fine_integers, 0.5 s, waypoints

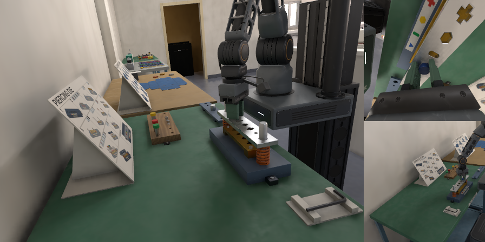R 315 202 117, 0 0 -100, 76 65 0, 23. Base. Camera 592 870 371, -14 -93 -34, -98 19 -11
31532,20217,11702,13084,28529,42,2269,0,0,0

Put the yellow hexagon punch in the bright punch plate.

31530,20240,12082,13084,28527,48,3769,-6,0,5
